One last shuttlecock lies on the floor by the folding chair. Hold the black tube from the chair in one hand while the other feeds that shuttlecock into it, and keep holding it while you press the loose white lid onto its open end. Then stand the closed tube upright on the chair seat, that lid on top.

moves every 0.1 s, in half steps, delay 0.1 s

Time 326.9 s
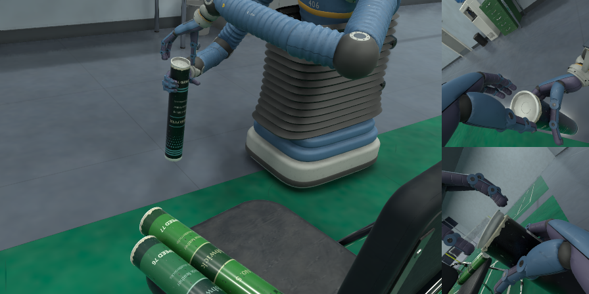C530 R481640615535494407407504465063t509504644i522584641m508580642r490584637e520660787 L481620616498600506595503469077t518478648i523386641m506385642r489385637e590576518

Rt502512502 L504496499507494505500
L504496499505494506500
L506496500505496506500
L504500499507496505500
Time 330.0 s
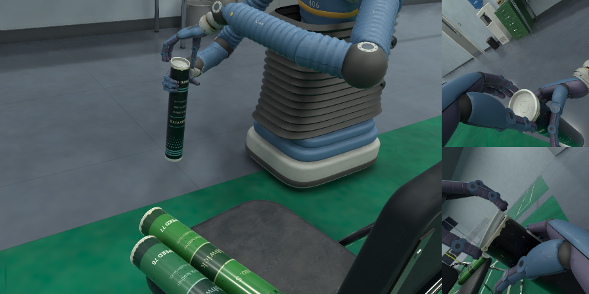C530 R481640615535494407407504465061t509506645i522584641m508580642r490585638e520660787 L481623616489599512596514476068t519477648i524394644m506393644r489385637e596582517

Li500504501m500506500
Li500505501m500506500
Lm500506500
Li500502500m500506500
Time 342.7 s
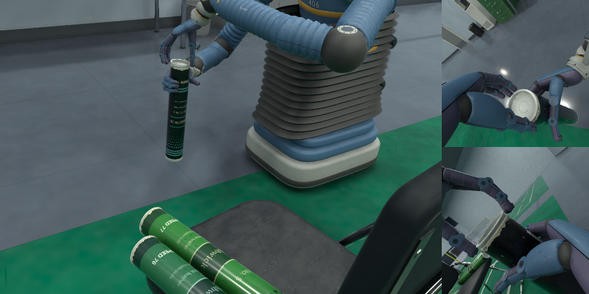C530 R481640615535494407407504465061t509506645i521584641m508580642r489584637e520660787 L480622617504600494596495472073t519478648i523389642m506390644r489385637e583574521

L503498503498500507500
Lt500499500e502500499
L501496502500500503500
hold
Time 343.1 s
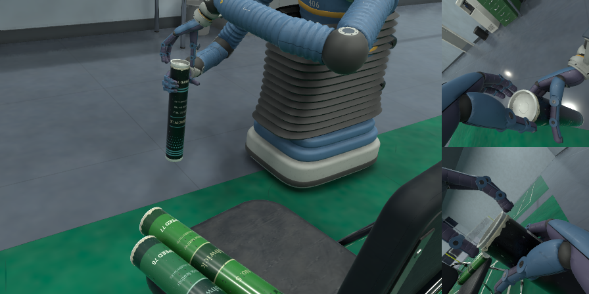C530 R481640615535494407407504465061t509506645i521584641m508580642r489584637e520660787 L480622617499600492596498472073t519478648i523389642m506390644r489385637e583574521

hold
hold
L504496499
hold
L504498499500500503500
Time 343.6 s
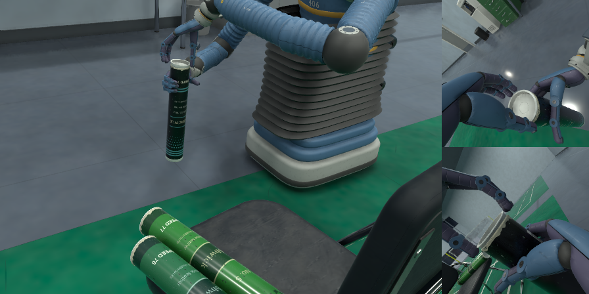C530 R481640615535494407407504464061t509506645i521584641m508580642r489584637e520660787 L481622617499600492596499472073t519478648i523389642m506390644r489385637e584574520

L504498499501500504500
L503498500
L500496500501498502500
L498496501m500500499
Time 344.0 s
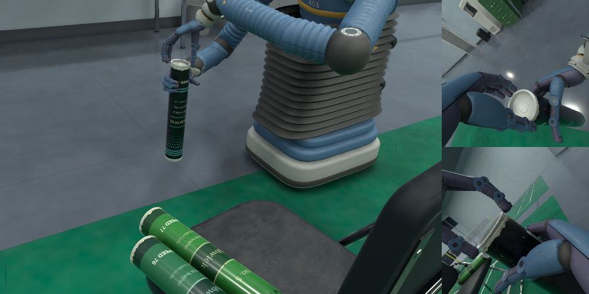C530 R481640615535494407407504465061t509506645i521584641m508580642r489584637e520660787 L481622617497600493596501472073t519477648i523389642m506390644r489385637e585575520

L496496501
Lt500499500
hold
hold
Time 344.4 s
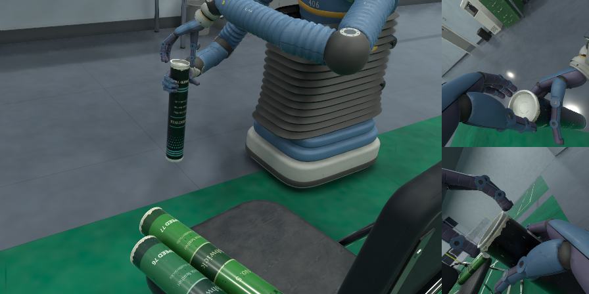C530 R481640615535494407407504465061t509506645i521584641m508580642r489584637e520660787 L480622617497600493596501473074t518478648i523389642m506390643r489385637e585575520

Lt499509500i501506502m500506501
Lt500499500
Lt501497500i500506501m500506500
Li500502500m500506500
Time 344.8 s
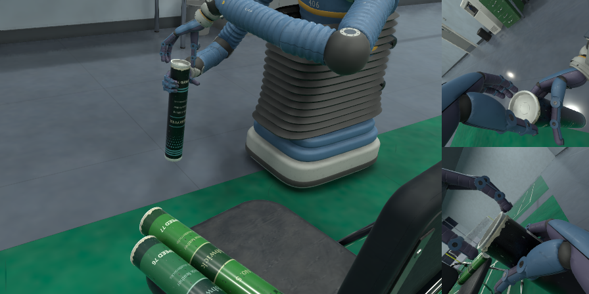C530 R481640615535494407407504464061t509506645i521584641m508580642r489584637e520660787 L480622617497600493596501473073t518483648i524393644m506395644r489385637e585575520

Li500502500m500506500
Lt500498500i500502500m500506500
Lm501506500
Rt502510501m499499500 Li500502500
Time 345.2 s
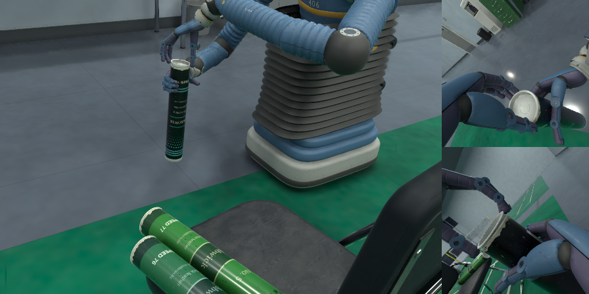C530 R481640615535494407407504465061t508506645i521584641m508580642r489584637e520660787 L480622617497600493596501473066t519479648i524397644m506400644r489385637e585575520

Li500502500
Lt500496500
Li500502500
hold
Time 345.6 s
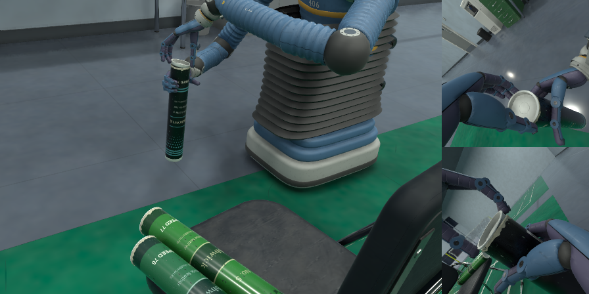C530 R481640615535494407407504465062t509505645i521584641m507580642r489584637e520660787 L480622617497600493596501473064t519480648i524399644m506402644r489385637e585575520

Lt499502500i500496500m500494500
Li499494499
Li499493499m499494500
Lt500502500i500494499m500494500
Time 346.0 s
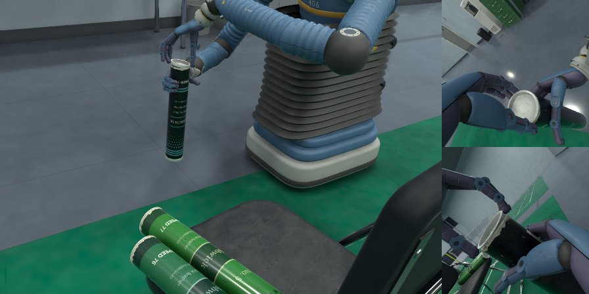C530 R481640615535494407407504465062t509505645i521584641m507580642r489584637e520660787 L480622617497600493596501473069t518481648i523395644m506398644r489385637e585575520

Li500494499m500494500
Li500494499m500494500
Lt500502500i500496499m500494499
Li500498499m500495499
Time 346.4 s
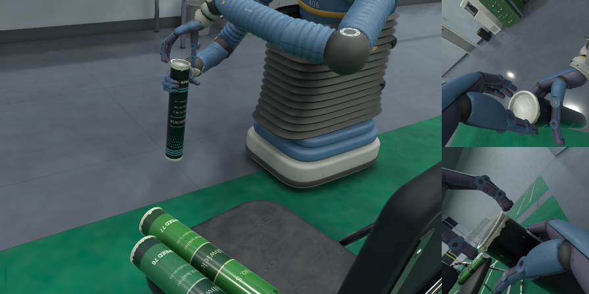C530 R481640615535494407407504465062t509505645i521584641m507580642r489584637e520660787 L480622617497600493596501473079t518483648i523387642m506390644r489385637e585575520

Lm500496499
Lt500502499
Lt500502500
Lt500503500
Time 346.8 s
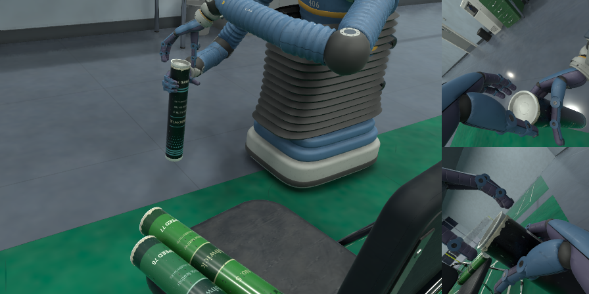C530 R481640615535494407407504465062t509505645i521584641m507580642r489584637e520660787 L480622617497600493596501473084t518484648i523385641m506385643r489385637e585575520

Lt499505500
Lt500502500
L503498500501498502500t500502500
L504498502504496502500t500502500
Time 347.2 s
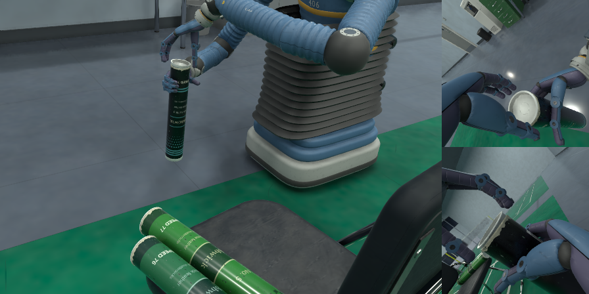C530 R481640615535494407407504465062t509505645i521584641m507580642r489584637e520660787 L480622617497600493596501473089t517489648i523385641m506385643r489385637e585575520

L504498502506490500500
L506498500508486501500
L507500502510484499500t499502500
L508500503510484499500
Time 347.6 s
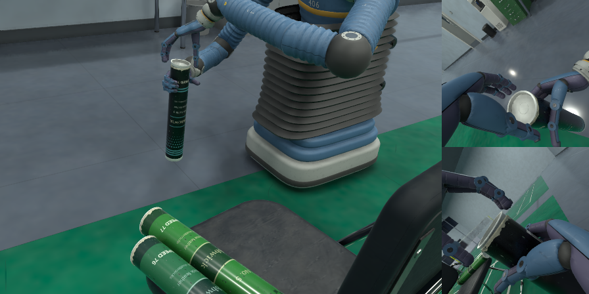C530 R481640615535494407407504465062t509505645i521584641m507580642r489584637e520660787 L481622617496600498598503481091t517491648i523385641m506385643r489385637e586577520

L508498503508484501500
L507498502508484501500t500502500
L506500500508488501500
L504500502506494500500e503504497
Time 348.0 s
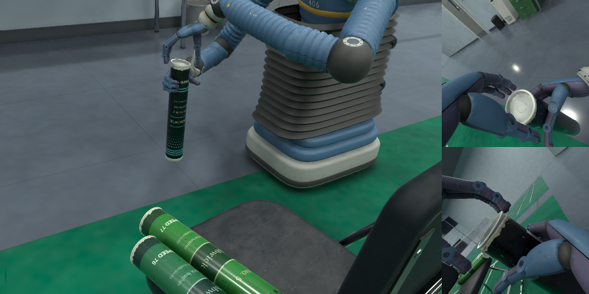C530 R481640615535494407407504465062t509505645i521584641m507580642r489584637e520660787 L482623618496600504600504493093t516493648i523385641m506385643r489385637e588580520

Lt500502500
L501496502500498500500
hold
Rt500511501m501499500 Lt500502500
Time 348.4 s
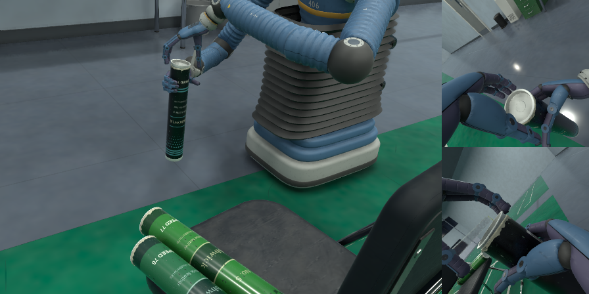C530 R481640615535494407407504465062t509505645i521584641m507580642r489584637e520660787 L482623618496600506600504495095t516495647i523385641m506385643r489385637e588581519

Lm500495499r500504501
Lt500498500
Lt500498500m500495499r500504501
Lm500497500r500502500
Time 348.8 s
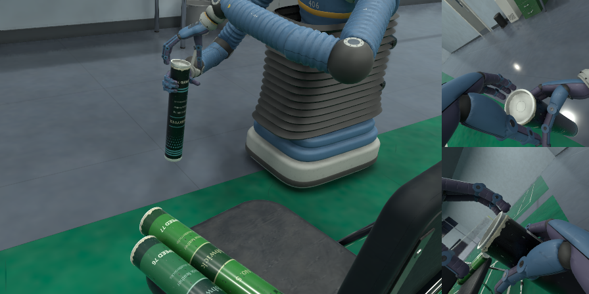C530 R481640615535494407407504465062t508505644i521584641m508580642r489584637e520660787 L482623618496600506600504495097t516495647i523385641m506380642r489389638e588581520

Lt500498500
Lm500498500
Lm500498500
Lt500498501
hold
Rt502511501m500499499
Lt500498500
hold
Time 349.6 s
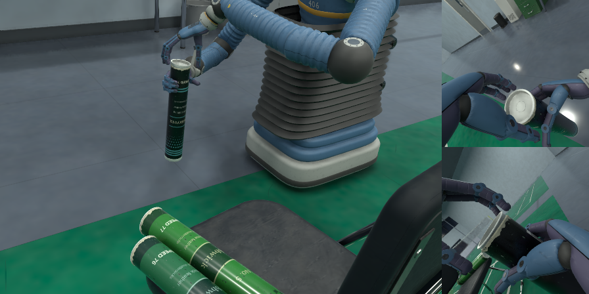C530 R481640615535494407407504465063t508504644i521584641m508580642r489584637e520660787 L482623618496600506600504495095t517491648i523385641m506376642r489390638e588581520

hold
Lt500498500r500502500
hold
Lr500501500
Lt501498501
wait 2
Lt500498500
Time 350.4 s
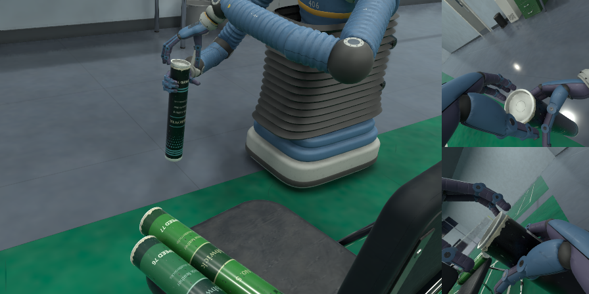C530 R481640615535494407407504465063t509504644i521584641m508580642r489584637e520660787 L482623618496600506600504495091t517487648i523385641m506376642r489391638e588581520

hold
Lt500498500
hold
Lt500498500
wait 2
L503496500t500498500
L506496500500500497500
hold
Lt500498500
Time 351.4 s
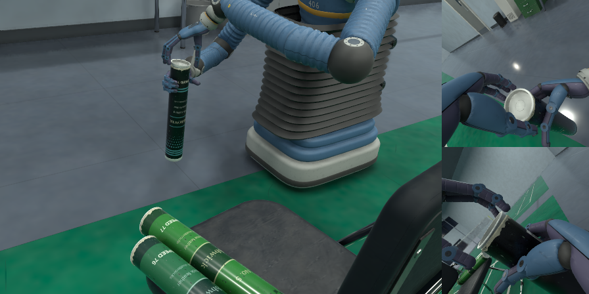C530 R481640615535494407407504465063t509504644i521584641m508580642r489584637e520660787 L483623618497600506600503495086t518482648i523385641m506376642r489391638e588580519

hold
Rt502512502r501498499
Lt501498500
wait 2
Lt500498500
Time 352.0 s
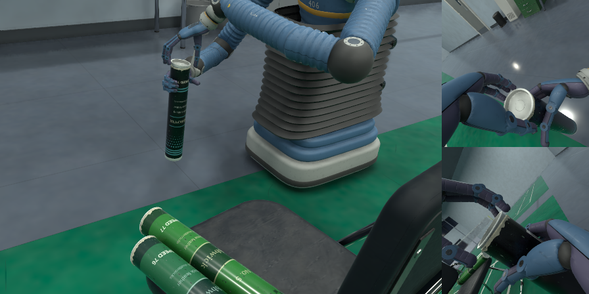C530 R481640615535494407407504465062t509505645i521584641m508580642r490584637e520660787 L483623618497600506600503495082t519478648i523385641m506376642r489391638e588580520

hold
hold
Lt500498500
hold
hold
Lt500498500
hold
hold
Lt500498500
hold
hold
Lt501498500
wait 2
Lt500498500
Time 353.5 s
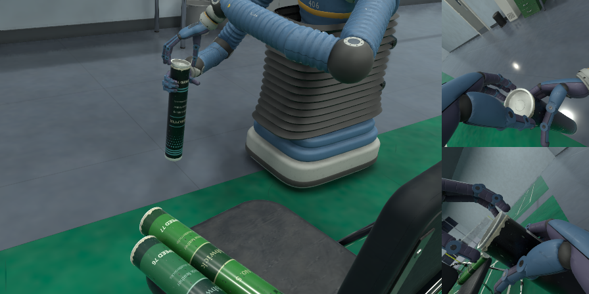C530 R481640615535494407407504465062t509505645i521584641m508580642r490584637e520660787 L483623618497600506600503495076t520471648i523385641m506376642r489391638e588580520

hold
hold
Lt500503500i500504501r500504500
Lt500498500
Lt500498500
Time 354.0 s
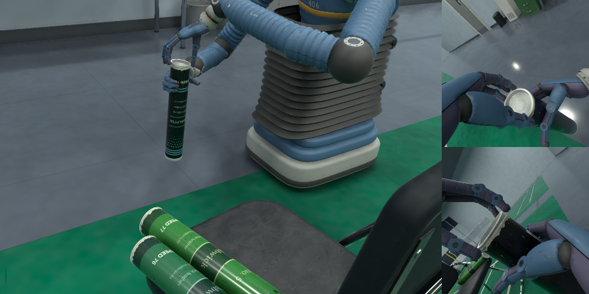C530 R481640615535494407407504465062t509505645i521584641m508580642r490584637e520660787 L483623618497600506600503495074t520470648i523386642m506376642r489392638e588580520

Lt500498500i500502500r500502500
Lt500498500i500502500r500501500
Li500503500
Li500504501
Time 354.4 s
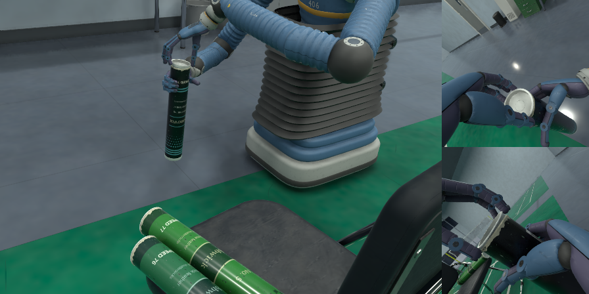C530 R481640615535494407407504465062t509505645i521584641m508580642r490584637e520660787 L483623618497600506600503495072t520470648i523389642m506376642r490396637e588580520

Li499505501
Li499505501
Li499505501
hold
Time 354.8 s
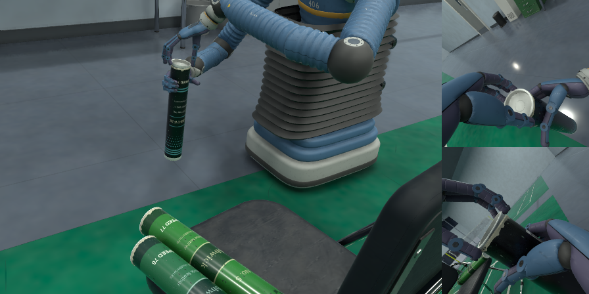C530 R481640615535494407407504465062t509505645i522584641m508580642r490584637e520660787 L483623618497600506600503495071t520470648i523391642m506376642r490396637e588580520

hold
L502496499502502499500
L502496499503504497500
L500494497505506493500
L500494497506506492500
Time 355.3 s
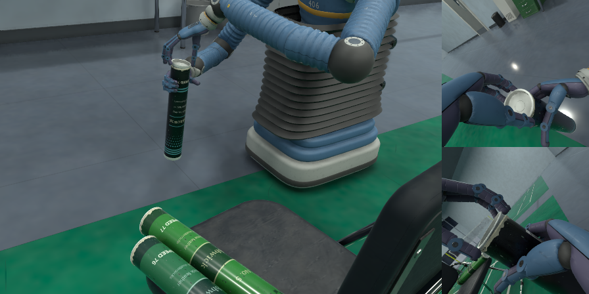C530 R481640615535494407407504465062t509505645i522584641m508580642r490584637e520660787 L483623618498600507600502494071t520470648i523391642m506376642r490396637e588580519

L502492499505506493500
L502494499503504495500
hold
hold
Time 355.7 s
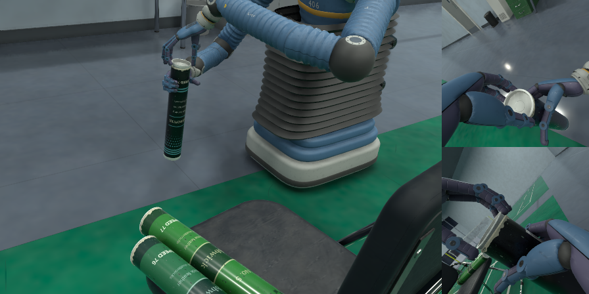C530 R481640615535494407407504465062t509505645i522584641m508580642r490584637e520661787 L483622618504599511599497490071t520470648i522391642m506376642r490396637e588579519

hold
L503496500501502502500
L503496500504502505500
L504496499505500506500
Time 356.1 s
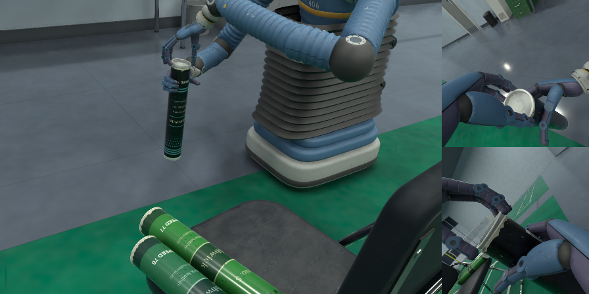C530 R481640615535494407407504465062t509505645i522584641m508580642r490584637e520661787 L483622618504599511599497489071t520470648i522391642m506376642r490396637e589579519

L505496496507500508500
L505498496508502506500
L503498497507502505500
hold
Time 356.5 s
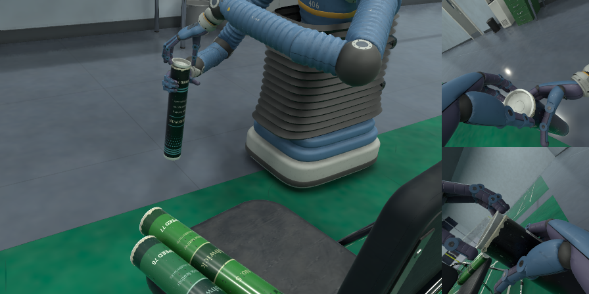C530 R481640615535494407407504465062t509505645i522584641m508580642r490584637e520660787 L484622618499599516599503488071t519470648i523391642m506376642r490396637e593581518

hold
L501498502
Rt501511501r499499500
hold
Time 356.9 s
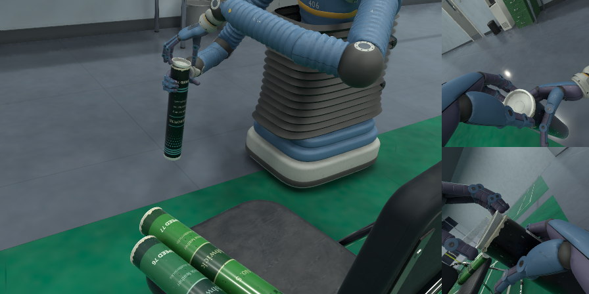C530 R481640615535494407407504465062t509505645i522584641m508580642r490584637e520660787 L483622618498598517599504488071t519470648i523391642m506376642r490396637e594582517

hold
hold
L501496502503500500500
L500496500506500500500
L500498500507500502500
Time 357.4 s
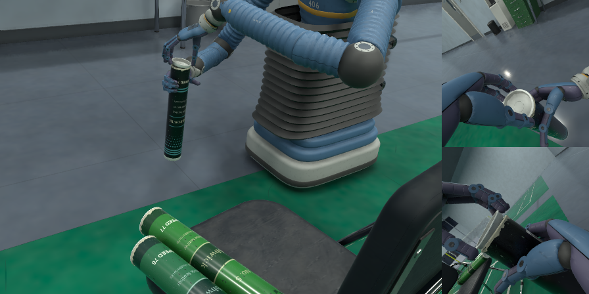C530 R481640615535494407407504465063t509504644i522584641m508580642r489585637e520660787 L483622618498598519599504488071t519470648i522391642m506376642r490396637e594582517

hold
hold
L500498500
hold
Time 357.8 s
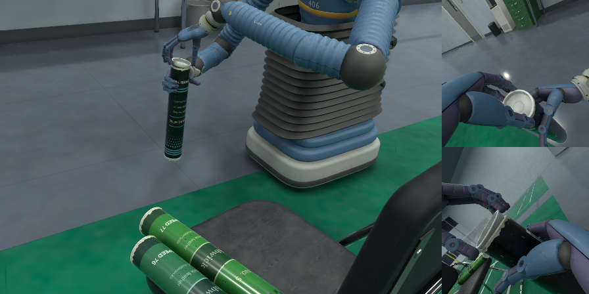C530 R481640615535494407407504465063t509504644i521584641m508580642r489585637e520660787 L483622618497598521599505488071t519470648i522391642m506376642r490396637e595583517

hold
hold
L503496500503502500500
L502496499506502500500
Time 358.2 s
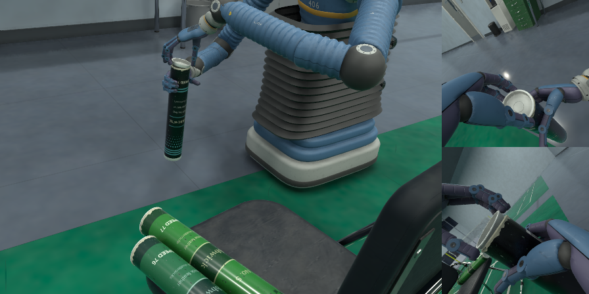C530 R481640615535494407407504465063t509504644i521584641m508580642r489585637e520660787 L483622618498598521599505488071t519470648i522391642m506376642r490396637e595583517

L500496500508502501500
L500496500508502501500
L499496498508502501500
hold
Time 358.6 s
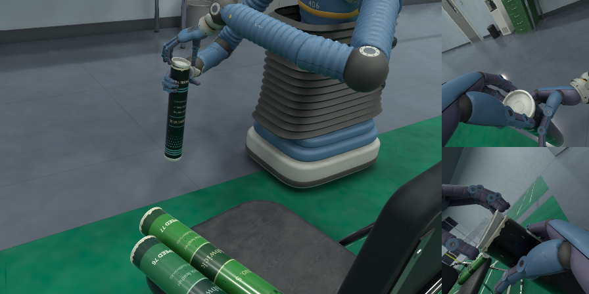C530 R481640615535494407407504465063t509504644i521584641m508580642r489585637e520660787 L483622618498596527599506487071t519470648i522392642m506376642r490396637e597584517

L503498500503500500500
hold
hold
L500496500
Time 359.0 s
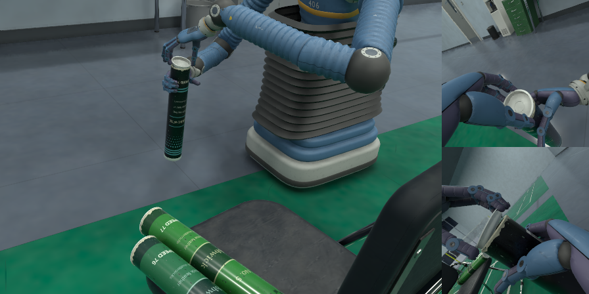C530 R481640615535494407407504465063t509504644i521584641m508580642r489585637e520660787 L483622618498596529599507487071t519470648i522392642m506376642r490396637e599585516

hold
L503496500
L506498500
hold
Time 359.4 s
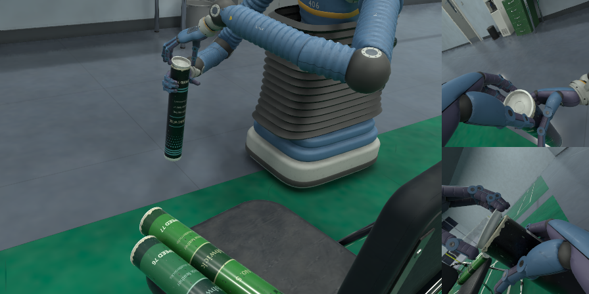C530 R481640615535494407407504465063t509504644i521584641m508580642r489585637e520660787 L483622618498596529599507487071t519470648i522392642m506376642r490396637e599585516

hold
Rt503512502r501499500
hold
hold
L501496502497500500500
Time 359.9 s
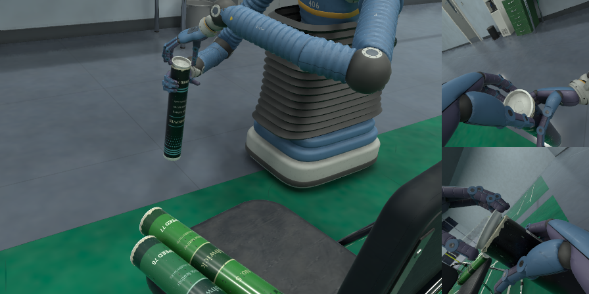C530 R481640615535494407407504465062t509505645i522584641m508580642r490585637e520661787 L483622618497596529599507487071t519470648i522392642m506376642r490396637e599585516

L501496502496500498500
L500498503495500497500
L500498503493500495500
L500498503493500495500e483488504
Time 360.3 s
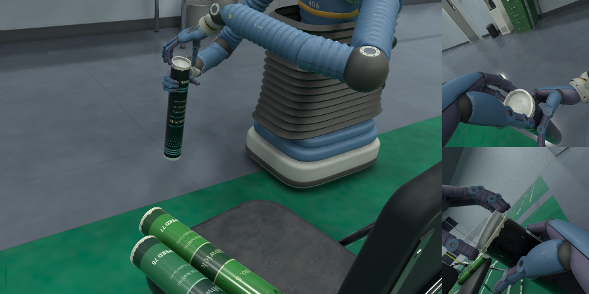C530 R481640615535494407407504465062t509505645i522584641m508580642r490585637e520661787 L483622618499597526599505487071t519470648i522392642m506376642r490396637e597584517

L500498503495500497500
L501496502
hold
hold
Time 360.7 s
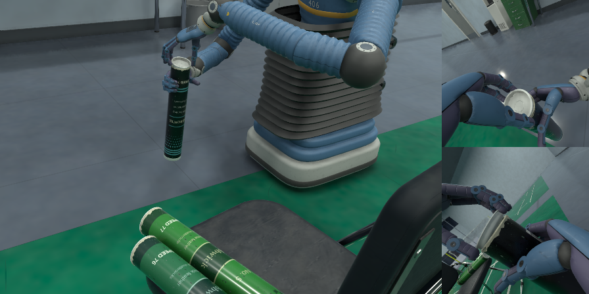C530 R481640615535494407407504465062t509505645i522584641m508580642r490585637e520660787 L483623618501597523599502487071t519470648i522392642m506376642r489396637e595582517

hold
L501496502498498501500
L503496503497498505500
L503498503494498508500
L503498503489498509500
